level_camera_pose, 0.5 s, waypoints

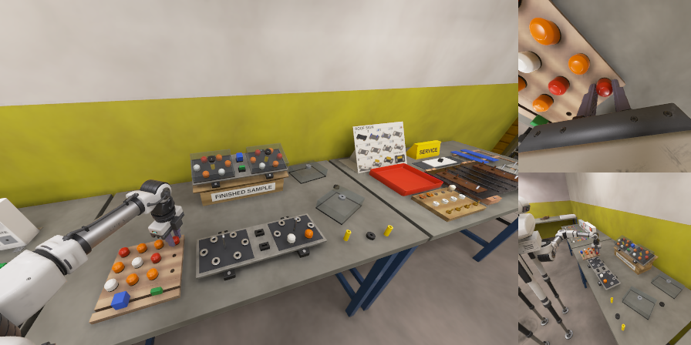R -312 548 409, -1 100 0, 23 0 97, 27. Base. Camera 582, 0 53 85, 100 0 0
R422637352499600500523500597027 B500500500

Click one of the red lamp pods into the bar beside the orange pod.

R429628353499600500523500597016
